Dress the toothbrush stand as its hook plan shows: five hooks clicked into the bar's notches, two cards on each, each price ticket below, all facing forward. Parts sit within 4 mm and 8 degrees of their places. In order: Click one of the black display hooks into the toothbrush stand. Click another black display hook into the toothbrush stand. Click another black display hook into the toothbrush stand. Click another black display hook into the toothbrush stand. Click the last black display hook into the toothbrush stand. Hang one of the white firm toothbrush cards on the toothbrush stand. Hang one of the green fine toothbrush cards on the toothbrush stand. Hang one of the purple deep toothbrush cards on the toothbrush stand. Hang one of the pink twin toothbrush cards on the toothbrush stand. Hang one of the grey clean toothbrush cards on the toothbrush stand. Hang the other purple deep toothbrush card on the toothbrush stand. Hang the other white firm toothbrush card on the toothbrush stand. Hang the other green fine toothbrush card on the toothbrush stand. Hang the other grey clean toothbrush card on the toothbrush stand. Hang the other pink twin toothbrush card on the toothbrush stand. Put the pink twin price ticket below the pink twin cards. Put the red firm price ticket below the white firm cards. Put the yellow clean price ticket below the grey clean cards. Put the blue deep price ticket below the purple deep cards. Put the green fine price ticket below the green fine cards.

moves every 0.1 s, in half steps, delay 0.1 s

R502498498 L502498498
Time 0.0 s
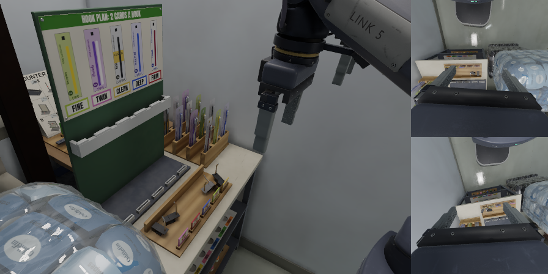C532 R588548402500600500441500419110e654522376 L534556343500600500441500419110e569523277

B504499501
B513498503
B526496506
B539494509
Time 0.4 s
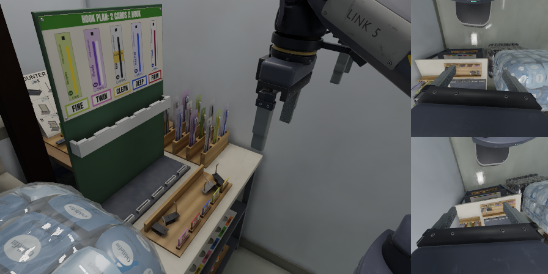C532 R586547404500600500441500419110e652522378 L532556344500600500442500419110e567523279

B550492512
B557491514
B562491515
B566490515
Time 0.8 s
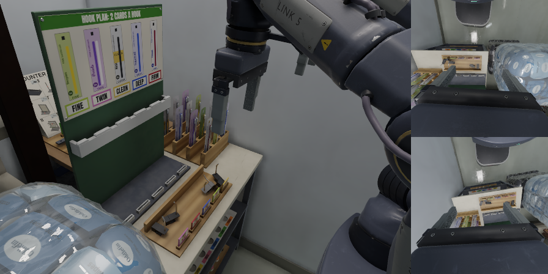C532 R567548418500600500444500417110e636522392 L515556356500600500444500417110e554523290

B564490515
B560491515
B553492513
B544493510
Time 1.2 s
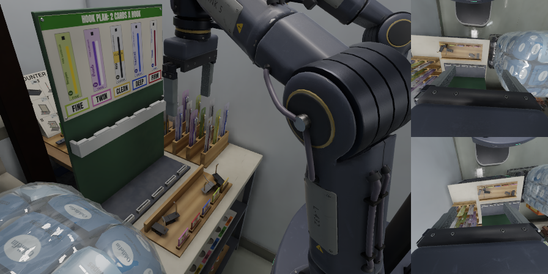C532 R542548433500600500448500415110e613522410 L493556369500600500448500415110e536523305

B533495508
L502500498 B519497504
hold
hold
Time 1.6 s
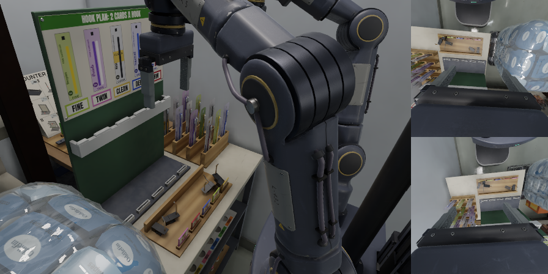C532 R532548440500600500449500414110e601522420 L483556375500600500450500414110e526523312

hold
hold
hold
hold
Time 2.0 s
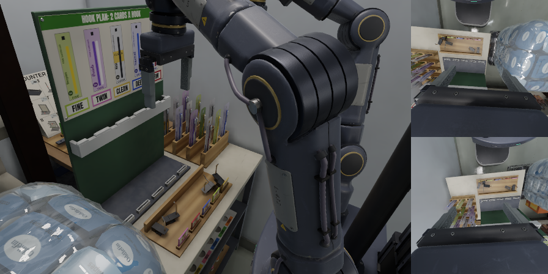C532 R532548440500600500449500414110e600522420 L484556374500600500450500414110e525523313

hold
hold
R502506498e498506500 L502506498e500506502
R500518498e498520500 L500518498e500520502
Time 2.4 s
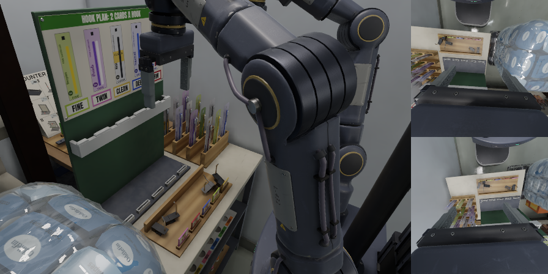C532 R532548440500600500449500414110e600522420 L484556374500600500450500414110e525523313

R502534498e498536500 L502534498e498536502
R502546498e500544500 L502546498e498544500
R502556498e504546500 L502556498e500546498
R502554498e504544500 L500552498e500544498
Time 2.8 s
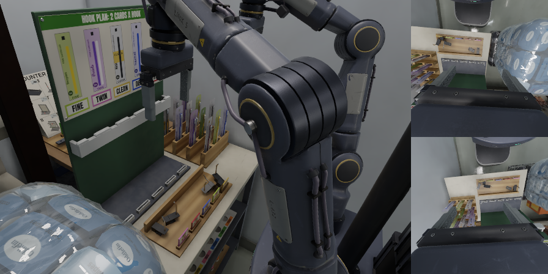C532 R532556440500600500449500414110e601528420 L484565374500600500450500414110e525529313

R502544498e500542500 L502544498e500542500
R502540498e496544500 L502540498e498544502
R500542498e498544502 L502542498e500544502
R500540498e498542502 L502542498e500542502
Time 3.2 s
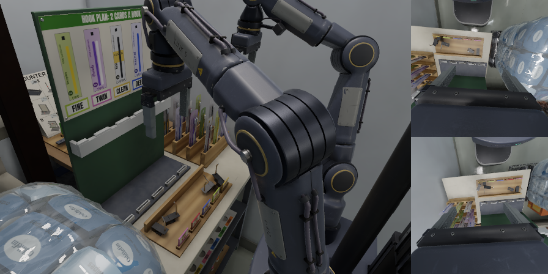C532 R532566440500600500449500414110e601537420 L484575374500600500450500414110e525539312

R502538498e498542500 L502538498e500542502
R502534498e496542500 L502534498e498544504
R502528498e492542499 L502528500e497544508
hold
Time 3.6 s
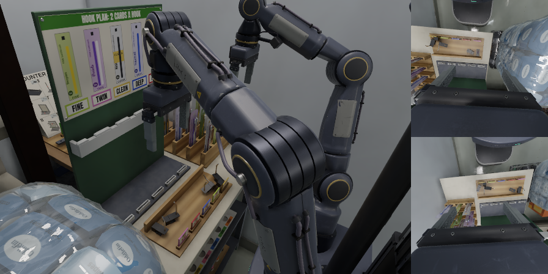C532 R532574439500600500449500414110e601546420 L484583374500600500450500414110e525547313

R502502498
hold
hold
hold
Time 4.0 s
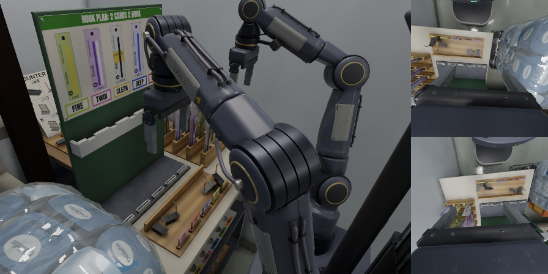C532 R532575439500600500449500414110e600549420 L484584375500600500450500414110e525551313

L498518500498500498460
L496538502496500496460
L491562507495500491460
L489582509493500487460
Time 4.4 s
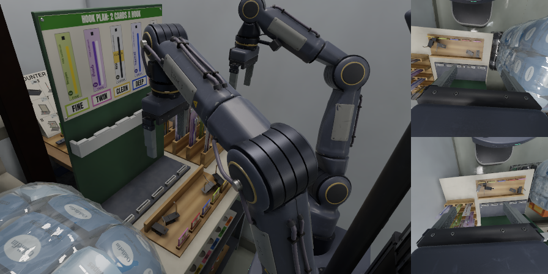C532 R532575440500600500449500414110e600549420 L483589375502600498450500414096e525551314

L485596511493500487460
L485602511493500487460
L485606513491500485460
L485604511491500485462
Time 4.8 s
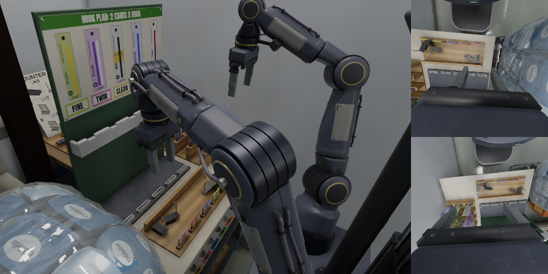C532 R532575440500600500449500414110e600549420 L480609378512599493450500414045e520553318

L485604511491500485500
L485602511491500487500
L485604513491500487500
L487606513493500487500
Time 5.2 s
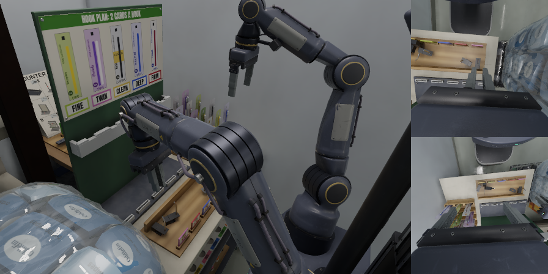C532 R532575440500600500449500414110e600549420 L476631380523596486449499414014e512559327

L495598506495500489500
L506586497497500494500
L511566491
L513542493
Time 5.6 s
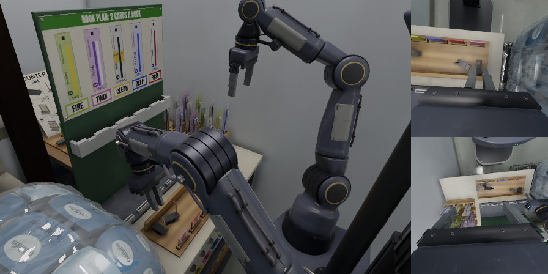C532 R532575440500600500449500414110e600549420 L476651381530594482449500414014e504566334

L509520495
hold
L500500498
hold
hold
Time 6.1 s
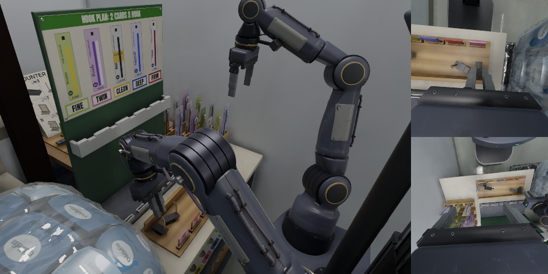C532 R532575440500600500449500414110e600549420 L477655380529594482449500414014e503567335

hold
hold
L502498498
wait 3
L506512497
L511528495
L515542491500502498500
L515546489
